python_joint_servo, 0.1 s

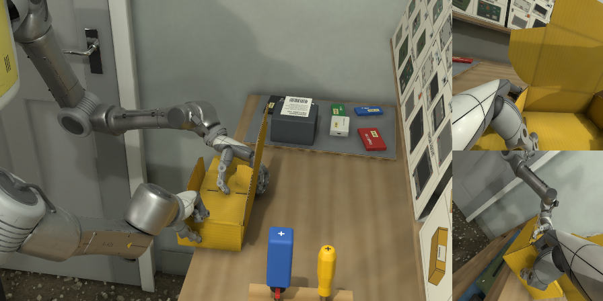R joints 61 49 -102 100 -10 -1 46, 560 -16 36, 38 18 -91, -10 98 16, 4, tips 17 41 132, 26 62 135, 6 61 133, -11 47 60. L joints 7 16 -11 103 39 -49 34, 622 189 19, 15 -74 -65, -99 -13 -7, 63, tips 13 -15 130, 26 -93 136, 7 -94 136, -11 -44 71. Torso joints 823. Base. Camera 809 -995 880, -16 83 -53, 98 18 -1
right.servo_j([1.068, 0.858, -1.778, 1.744, -0.181, -0.023, 0.810])
right.gripper.move(0.004)
right.move_thumb(0.017, 0.041, 0.132)
right.move_index(0.026, 0.062, 0.135)
right.move_middle(0.006, 0.061, 0.133)
right.move_ring(-0.011, 0.047, 0.060)
left.servo_j([0.117, 0.284, -0.194, 1.802, 0.686, -0.853, 0.595])
left.gripper.move(0.063)
left.move_thumb(0.013, -0.015, 0.130)
left.move_index(0.026, -0.093, 0.136)
left.move_middle(0.007, -0.094, 0.136)
left.move_ring(-0.011, -0.044, 0.071)
torso.move(0.823)
base.move(0.000, 0.000, 0.000)

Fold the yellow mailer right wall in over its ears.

right.servo_j([1.053, 0.845, -1.774, 1.724, -0.182, -0.024, 0.805])
right.gripper.move(0.000)
right.move_thumb(0.010, 0.050, 0.129)
right.move_index(0.024, 0.053, 0.132)
right.move_middle(0.006, 0.052, 0.128)
right.move_ring(-0.012, 0.046, 0.061)
left.servo_j([0.107, 0.284, -0.204, 1.777, 0.697, -0.815, 0.551])
left.gripper.move(0.080)
left.move_thumb(0.010, 0.003, 0.131)
left.move_index(0.026, -0.092, 0.135)
torso.move(0.822)
